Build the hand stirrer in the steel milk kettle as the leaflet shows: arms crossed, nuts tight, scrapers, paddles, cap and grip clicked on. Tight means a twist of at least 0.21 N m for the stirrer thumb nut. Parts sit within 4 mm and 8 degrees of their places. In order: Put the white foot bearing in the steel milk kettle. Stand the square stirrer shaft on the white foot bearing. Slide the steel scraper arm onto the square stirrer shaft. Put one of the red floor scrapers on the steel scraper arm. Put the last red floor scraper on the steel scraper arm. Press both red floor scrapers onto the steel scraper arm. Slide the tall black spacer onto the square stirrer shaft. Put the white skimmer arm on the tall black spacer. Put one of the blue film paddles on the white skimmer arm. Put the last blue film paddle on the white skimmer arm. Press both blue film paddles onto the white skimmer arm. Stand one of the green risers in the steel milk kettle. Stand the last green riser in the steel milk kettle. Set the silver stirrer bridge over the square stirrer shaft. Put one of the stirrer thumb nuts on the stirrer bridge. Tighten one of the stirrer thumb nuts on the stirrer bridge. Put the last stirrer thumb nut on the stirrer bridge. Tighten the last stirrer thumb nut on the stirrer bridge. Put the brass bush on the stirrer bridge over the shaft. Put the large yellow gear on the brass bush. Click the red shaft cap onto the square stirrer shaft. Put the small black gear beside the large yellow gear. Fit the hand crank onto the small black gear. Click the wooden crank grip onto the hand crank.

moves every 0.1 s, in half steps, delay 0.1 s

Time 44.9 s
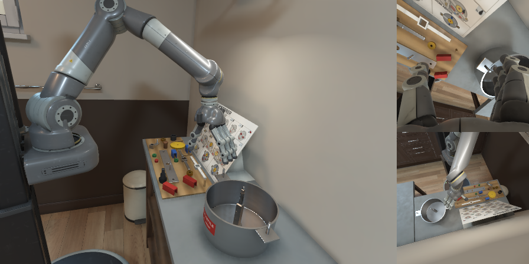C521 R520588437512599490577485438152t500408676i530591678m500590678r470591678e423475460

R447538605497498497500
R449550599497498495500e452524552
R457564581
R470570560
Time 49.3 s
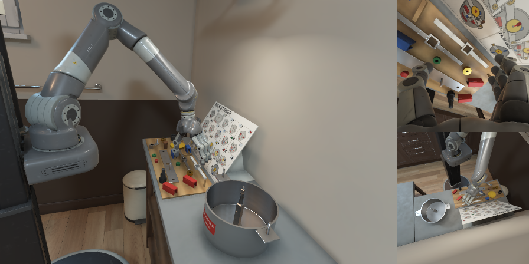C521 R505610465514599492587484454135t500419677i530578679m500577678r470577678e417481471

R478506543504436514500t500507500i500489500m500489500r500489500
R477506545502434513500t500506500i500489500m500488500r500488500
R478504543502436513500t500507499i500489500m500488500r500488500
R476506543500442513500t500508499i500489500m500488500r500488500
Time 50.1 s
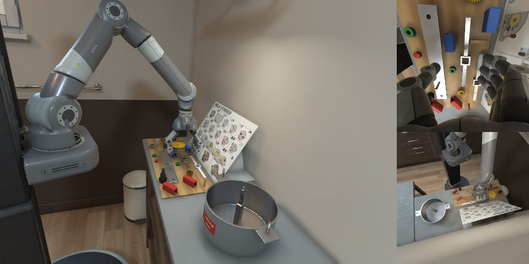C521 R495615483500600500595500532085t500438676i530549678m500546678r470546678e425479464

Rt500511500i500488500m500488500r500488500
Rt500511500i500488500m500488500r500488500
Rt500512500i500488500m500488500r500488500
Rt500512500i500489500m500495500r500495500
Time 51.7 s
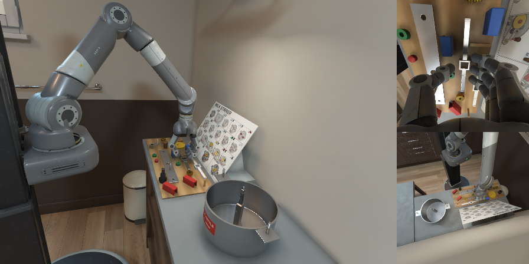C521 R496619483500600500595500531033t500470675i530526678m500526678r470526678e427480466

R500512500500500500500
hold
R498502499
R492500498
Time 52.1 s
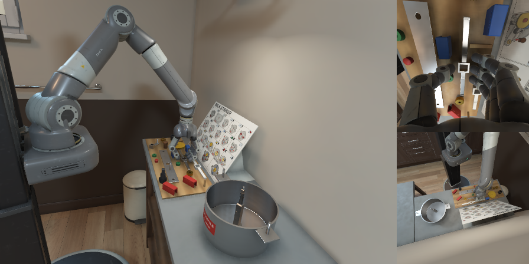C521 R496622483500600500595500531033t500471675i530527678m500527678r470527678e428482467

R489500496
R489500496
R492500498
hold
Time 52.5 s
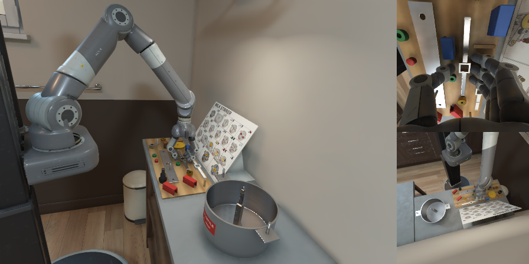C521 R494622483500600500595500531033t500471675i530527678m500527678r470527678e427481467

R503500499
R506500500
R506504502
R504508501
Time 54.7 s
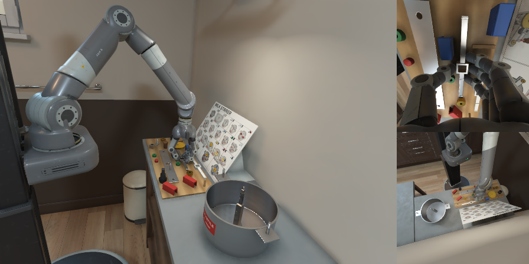C521 R495623483500600500595500531028t500472676i530513678m500524678r470513678e428482467

Rt500516495i500494497m500492497r500494497
Rt500519493i500492496m500491497r500492496
Ri500492496r500491496
Ri500490496m500491497r500490496
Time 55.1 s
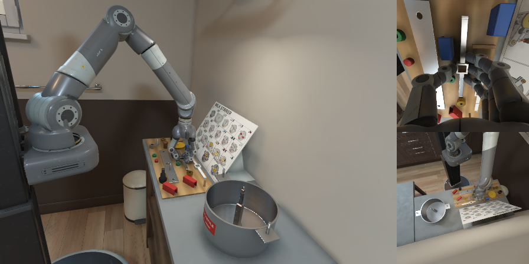C521 R495623483500600500595500531023t500475675i530513678m500521677r470513678e428482467

Rt500517494
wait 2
R500478500
R501454498
R502432494e469470477
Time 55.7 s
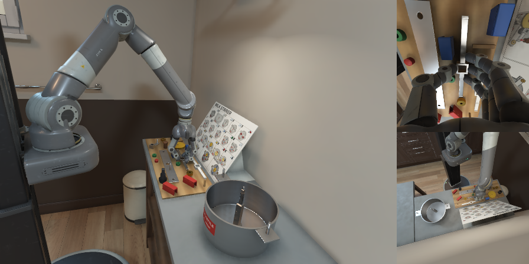C521 R495620483500600500595500531023t500475675i530513677m500521677r470513678e426480465

R506418487
R516406471500496500500
R527402450500490500500
R538412428499486502500
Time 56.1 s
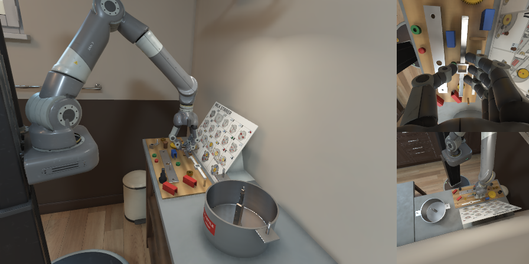C521 R498601478501600500594499533023t500475675i530513677m500521677r470513678e420471455

R547428414499482502500
R554446404500480500500
R555460396500482500500
R556474394498482499500e531502476
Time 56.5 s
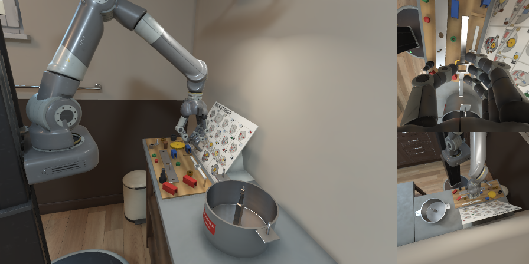C521 R508587459501600501589499546023t500475675i530513677m500521677r470513678e424467444

R558482393498480499500
R557486395500480500500
R559486391500482500500
R556486392500482500500
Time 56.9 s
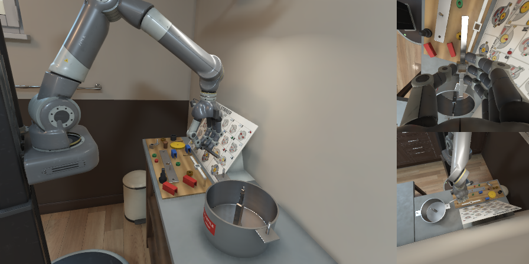C521 R520583435500600501581499559023t500475675i530513677m500521677r470513678e433469438

R556486392499480497500
R556488394499480497500
R556488392500482500500e558526470
R558488393500486500500e560532469
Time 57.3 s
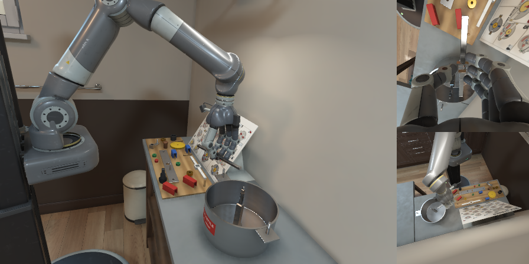C521 R532580411500600501571499570023t500475675i530513677m500521677r470513678e445474431

R557490395501490498500e559532462
R551494401501494498500e555532459
R545498414e550532464
R531512443
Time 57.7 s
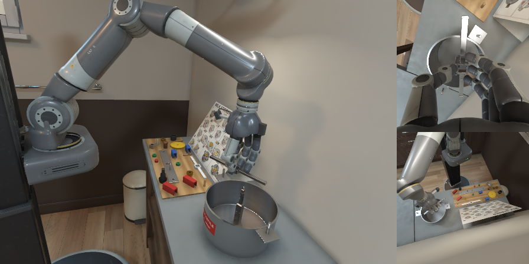C521 R544578388500600502566499575023t500475675i530513677m500521677r470513678e458482422

R516522471
R504514489
R501502498
hold
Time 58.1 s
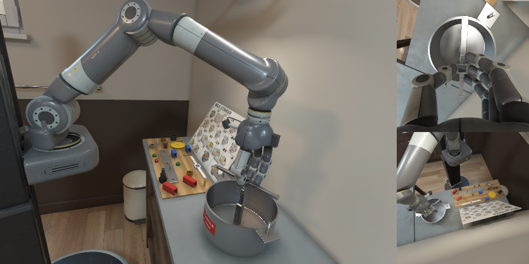C521 R547581382500600502566498575023t500475675i530513677m500521677r470513678e461484420

hold
R499520502497502501500
R499538504495504503500
R501548504
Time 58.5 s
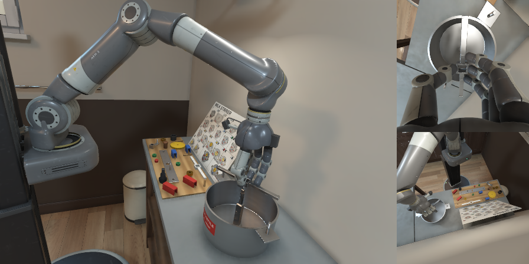C521 R547584382500600500567500574023t500475675i530513677m500521677r470513678e462486422

R499546502
R498546499
R500544500
R499536502
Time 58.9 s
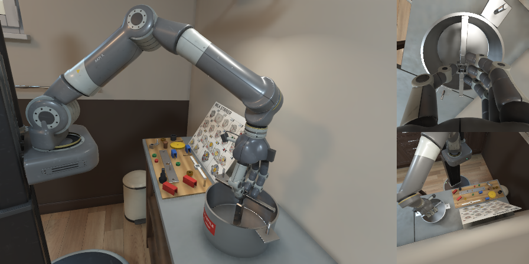C521 R547595382499600499568501574023t500475675i530513677m500521677r470513678e465489422

R499526502
R498518499
R498516499
R500510500
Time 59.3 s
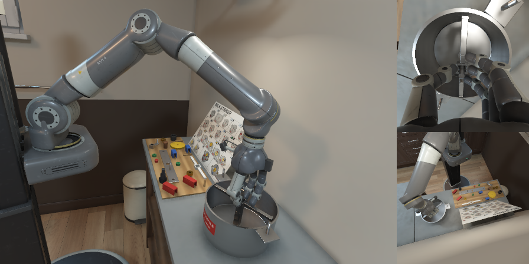C521 R547600383499600499568501574023t500475675i530513677m500521677r470513678e466490422

hold
hold
hold
hold
R501514498506500506500t500513495i500493497m500493498r500492497
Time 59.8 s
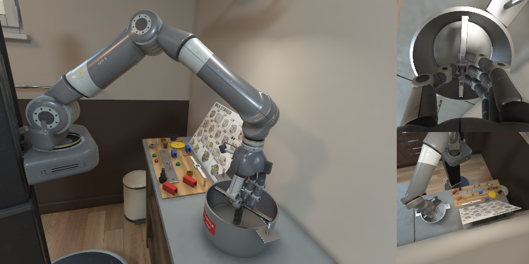C521 R547602383499600499568501574023t500475675i530513677m500521677r470513678e467491422

R503530497512500514500t500511497i500494498m500495499r500494498
R506536496518500521500t500509497i500495498m500496499r500495498
R505532497524500524500t500507498i500496499
R503528497525502525500t500506498m500497499r500496499
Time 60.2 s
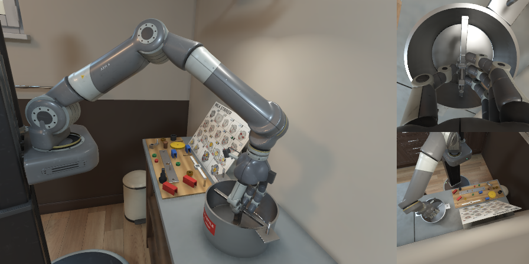C521 R548607382488599510568501574023t500475675i530513678m500521678r470513678e476501413

R503538497524502524500i500496499
R503542497517500518500t500505499i500497499r500497499
R500542500509500511500i500499500
R499536502504500506500t500504499m500497499r500498499e515538492
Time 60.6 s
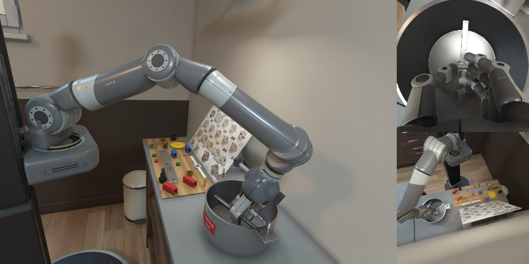C521 R548615382473593524568501573024t500474675i530511677m500522678r470513677e484517404

R500528500502500501500r500499500e508522501
R500514500t500503499m500498500
Ri500501500
Rt500502500
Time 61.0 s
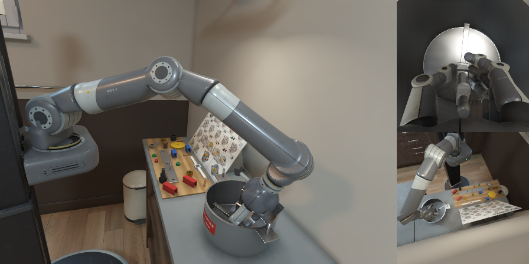C521 R548620382472592525568501574025t500474675i530511677m500522678r470513678e485520404

Rm500498500r500499500
R499502502t500501500m500499500r500499500
Rr500501500
Rt500500499m500501500
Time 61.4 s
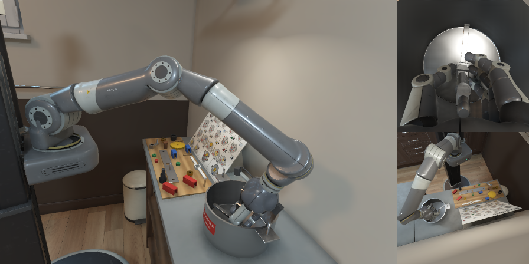C521 R548620382472593525568501573025t500474676i530512677m500522678r470512678e484519404

Rt500498499i500502500m500503500r500503500
R500500500t500497500i500504500m500504500r500504501
Rt500496500i500505500m500505500r500506501
Rt500496500i500512500m500502499r500515500
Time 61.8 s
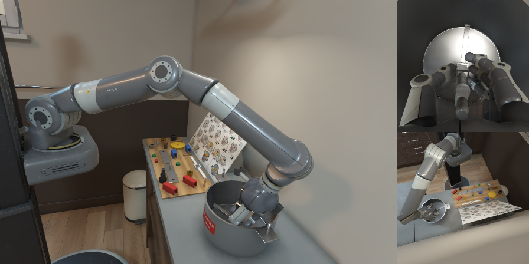C521 R548620382472593525568501573031t500471676i530514677m500525678r470514677e484519404

Rt500499500r500516500
Rt500502500i500508500r500515500
Rr500510500
Rr500506501
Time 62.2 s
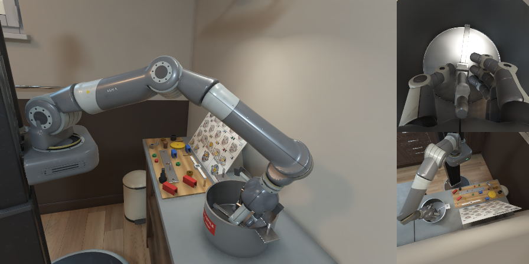C521 R548620382472593525568501573033t500470676i530525677m500527678r470530677e485519404

Rr500503501
Rr500500501
Rr500499501
Rr500498501
R500498500r500497501
R500482500r500497501
R500460500r500496500
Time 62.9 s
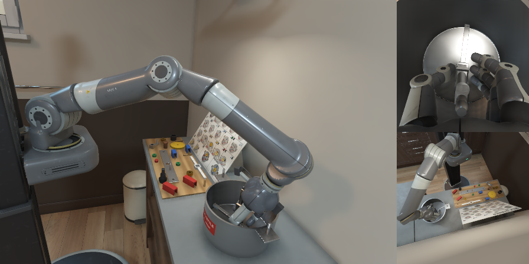C521 R548620382472593525568501573032t500471676i530526678m500527677r470530679e484519404

R500438500i500501501m500500501
R498424499
R500406500
R500392500
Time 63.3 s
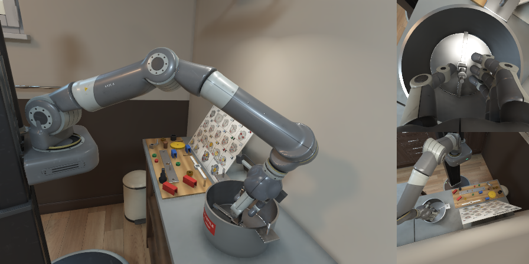C521 R548605382472593525568501573032t500471676i530527678m500527678r470527678e481511404

R500384500
R494392504
R471436518500500500500e471450524
R447484535499498497500
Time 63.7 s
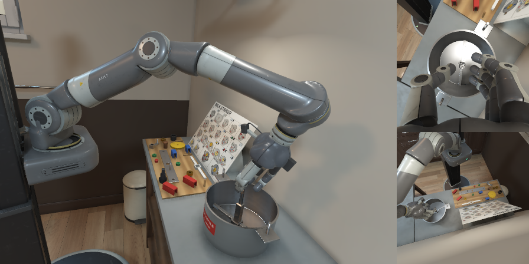C521 R547582382473593525568500573032t500472676i530527678m500527678r470527678e475500405

R433508545497498497500
R429516544496496492500
R430522540494496487500
R429524544493496483500
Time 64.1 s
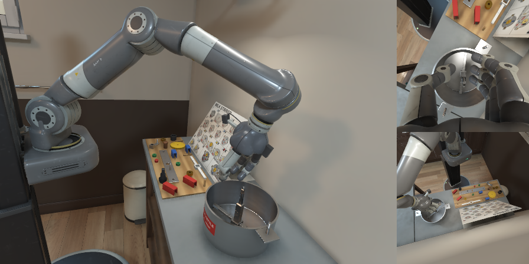C521 R532584392477595522566498575032t500472676i530527678m500527678r470527678e461484416

R423528551492494480500
R416532552492494480500
R411536555492494479500
R406542556490492478500e399448513
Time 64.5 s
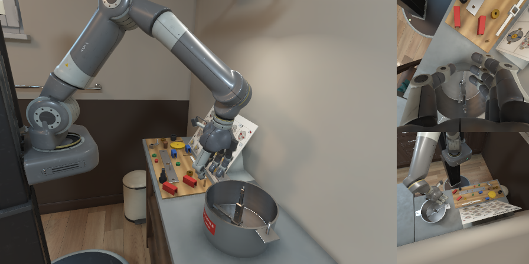C521 R515591403491598516563493577032t500472676i530527678m500527678r470527678e440469422

R406548556490492478500e406458505
R413554554494494481500e423470496
R427556544497496489500e460486500
R445558533497498495500
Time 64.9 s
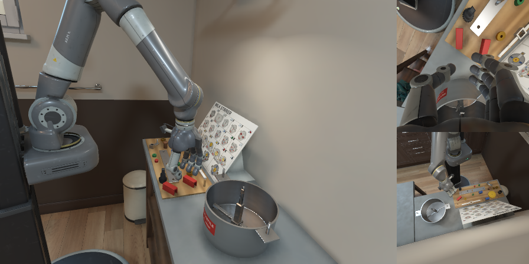C521 R498601414505599511558488581032t500472676i530527678m500527678r470527678e426463423

R470552520
R487542506
R496522499
R500506500
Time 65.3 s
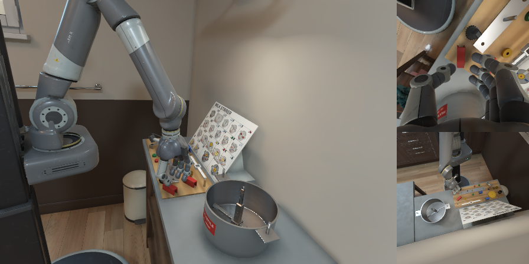C521 R490613419507599509557488581032t500472676i530527678m500527678r470527678e428465425

hold
hold
R501516498502498501500t500503501i500496500m500497500r500496500
R501532498502494501500t500504499i500497499m500497499r500497499
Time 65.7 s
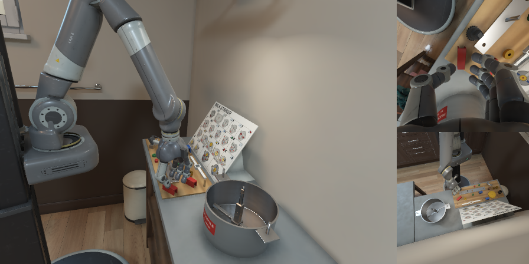C521 R490613419507599510557488581032t500472676i530527678m500527678r470527678e430465425

R501536498t500503500i500497500m500497500r500497500
R500528500t500505498i500496499m500496499r500496499
R498514499t500499500i500499500m500500501r500499500
Rt500499501m500501500
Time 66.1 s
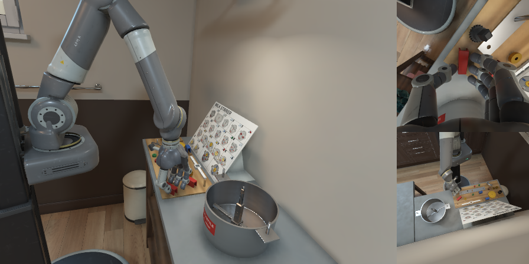C521 R490620418506599510555488583023t500476675i530522678m500523678r470523678e436468425

R500500500m500501500
hold
Rt500504500i500496500m500495500r500496500
Rt500506500
Ri500495500m500495500r500495500
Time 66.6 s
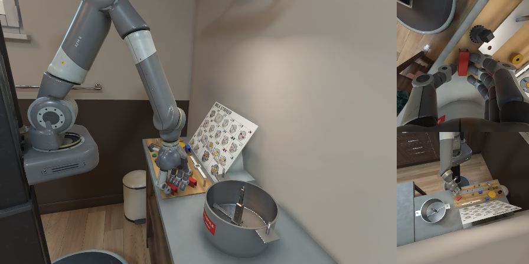C521 R490620418507599510555488583022t500476676i530521678m500521678r470521678e436468425

Rt500504499i500498500m500498500r500498500
Rt500510496i500495498m500495498r500496498
Rt500516493i500493497m500491496r500494497
Rt500513495m500492497r500495498
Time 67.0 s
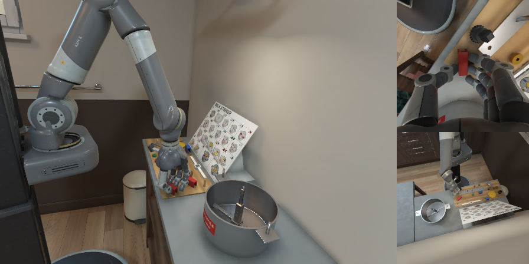C521 R490620418507599510555488583017t500480675i530518678m500520678r470517677e436468425

Rt500512495i500493498m500490496r500496499
Rm500489497
Rt500511496
Ri500494498
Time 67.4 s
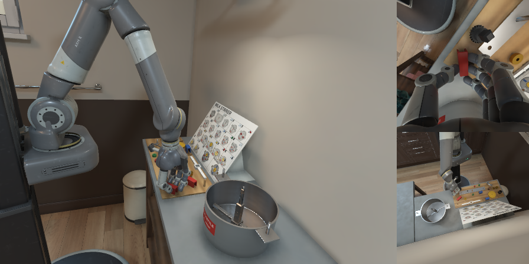C521 R490620418507599510555488583016t500481675i530518677m500521678r470512675e436468425

R500496500
R500478500
R503458499t500510497r500501501
R508440488t500509497i500495499
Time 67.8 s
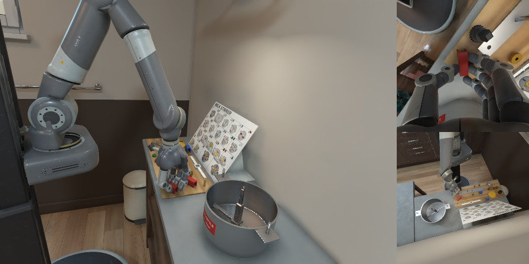C521 R490618418507599510555488582016t500481675i530518677m500520678r470512675e434467425

R518430470500502500500m500490497
R534430446500508500500t500509497m500491497r500501500
R549434426499512502500t500508497i500496498
R563442417499514502500t500507497r500501500
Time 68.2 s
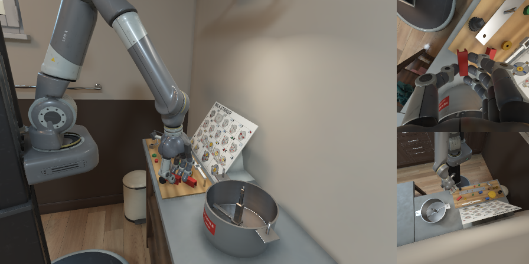C521 R496602410508599510558487580016t500481675i530518678m500520678r470513676e424463420

R572448422500516500500m500492497
R584450437500516500500i500497499
R596452456499516502500i500496499m500491497e559526513
R607460476500516500500t500509497e569534520
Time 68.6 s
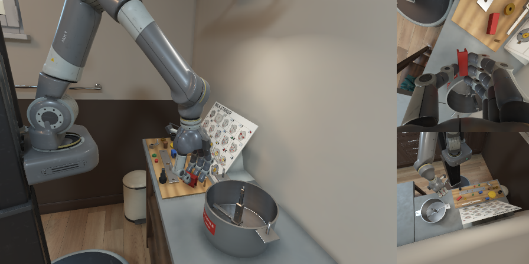C521 R512590394508599510567487573016t500480675i530518677m500520678r470514676e434466420

R608478491500516500500
R591528498500516500500t500510497i500495499m500490497r500499500
R567578501501514498500
R540598500499510497500
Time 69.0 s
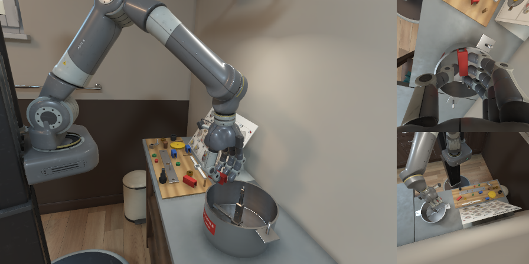C521 R534591391508599509576488564016t500481675i530518678m500520678r470513676e452477423

R516592501t500508497
R502574501t500507497i500496498m500492497r500501500
R498552499t500506498i500497499
R497528501r500502501
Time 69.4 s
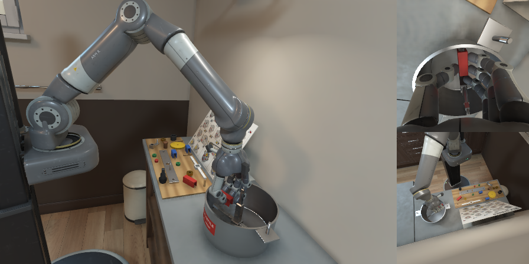C521 R538609391508599508578488562016t500480676i530517678m500520678r470513676e460484423

hold
R497500501501500498500
R500500500
hold
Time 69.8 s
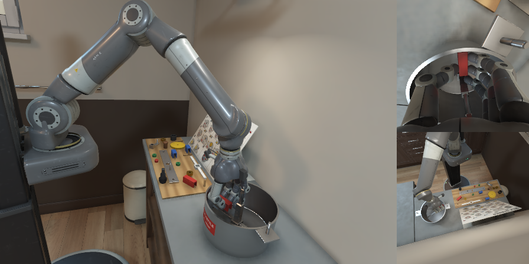C521 R537611391509599508578487562016t500480676i530518678m500520678r470515677e460484423

hold
R499508502496502505500
R499516504492504510500
R501520504t500506498
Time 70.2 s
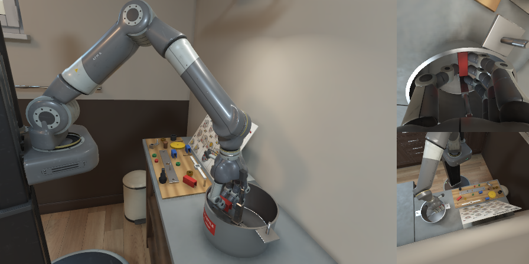C521 R537613392507600507578490561016t500480676i530518678m500520678r470515677e462486425

R501516503
R499512497
R500512500m500493498
hold
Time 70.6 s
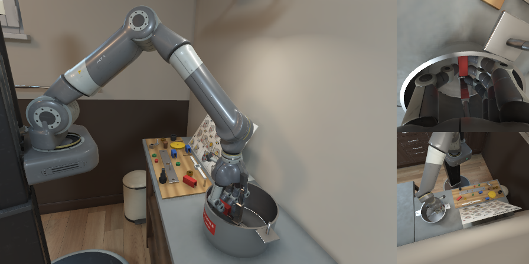C521 R537616392505600505579493561016t500480676i530518678m500520678r470515677e464488425

R500502500
hold
hold
R500510500
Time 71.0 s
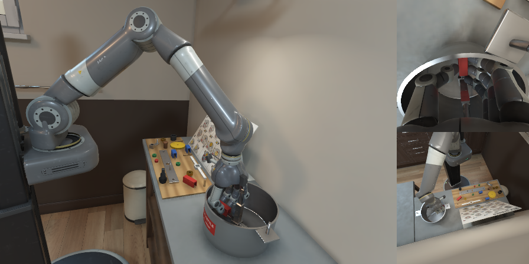C521 R538617392505600505579493561017t500480676i530518678m500520678r470515677e464488425

R500516500
R500512500
R500504500
hold
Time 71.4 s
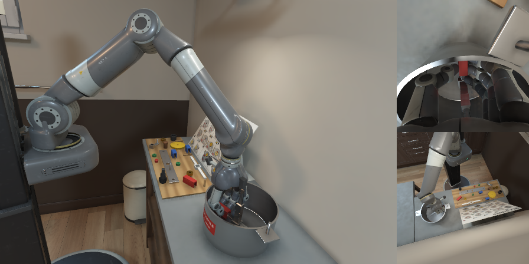C521 R538619392505600505579493561017t500480676i530518678m500520678r470514677e465489425

hold
Rt500503499i500499500m500496499
Rt500501500i500499500m500499500
Rt500498500i500501500m500502500r500502500
Rt500497500i500503500m500503500r500503500
Rt500497500i500504500m500503500r500504501
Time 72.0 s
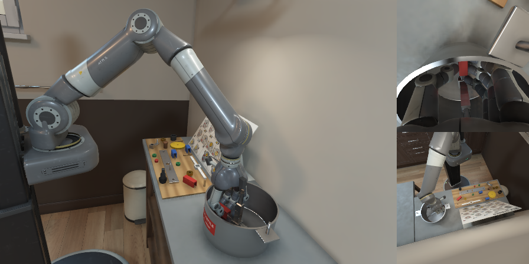C521 R538619392505600505579493561020t500478676i530519678m500521679r470515676e465489425

Rr500504501
Rm500500499r500504501
Rm500499500
R500492500r500503501
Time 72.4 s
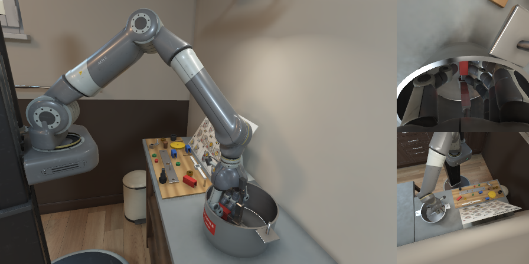C521 R538619392505600505579493561024t500476676i530522678m500523678r470517677e465489425

R500476500i500501499r500503500
R503462499r500501500
R504454495r500499500e487488508
R506456494i500501500r500499500e489490507
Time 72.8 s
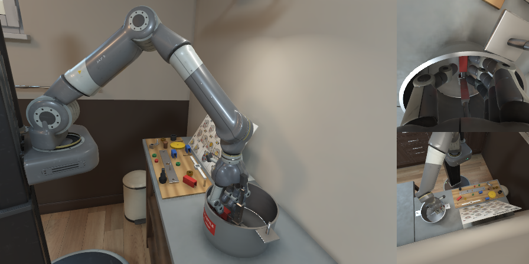C521 R538615392505600505579493561023t500476676i530522677m500523679r470520677e463487425

R506466496499500502500i500500501r500501501e492490499
R502478494r500502501e494494498
Rt500499500
Rr500501500
